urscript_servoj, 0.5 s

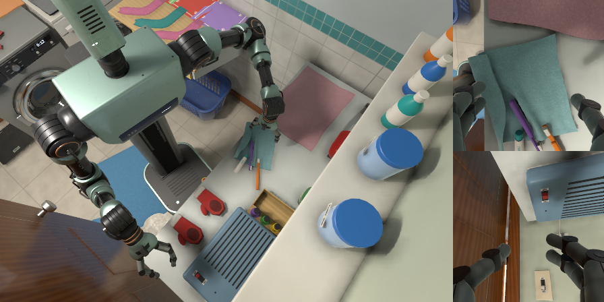R joints -4 12 137 7 -83 -81, 510 -259 1094, 77 0 -64, 0 100 0, 45, tips 0 -32 145, 12 31 146, -12 30 146. L joints -24 65 122 57 -82 -136, 325 399 938, -1 0 -100, 97 26 -1, 110, tips 0 64 146, 12 -62 147, -12 -64 147. Torso joints 821. Base. Camera 611 -73 2033, -28 24 -93, 64 77 0
servoj([-0.0648, 0.2042, 2.3898, 0.1217, -1.4431, -1.4211]) # right
rq_move(163) # right
set_thumb([0.000, -0.032, 0.145]) # right
set_index([0.012, 0.031, 0.146]) # right
set_middle([-0.012, 0.030, 0.146]) # right
servoj([-0.4216, 1.1348, 2.1309, 0.9946, -1.4322, -2.3730]) # left
rq_move(32) # left
set_thumb([0.000, 0.064, 0.146]) # left
set_index([0.012, -0.062, 0.147]) # left
set_middle([-0.012, -0.064, 0.147]) # left
set_torso([0.821])
set_base([0.000, 0.000, 0.0000])

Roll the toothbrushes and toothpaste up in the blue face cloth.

set_index([0.012, 0.031, 0.147]) # right
set_middle([-0.012, 0.031, 0.146]) # right
servoj([-0.3326, 0.9674, 2.1764, 0.8906, -1.6079, -2.3056]) # left
rq_move(75) # left
set_thumb([0.000, 0.051, 0.146]) # left
set_index([0.012, -0.053, 0.147]) # left
set_middle([-0.012, -0.052, 0.147]) # left
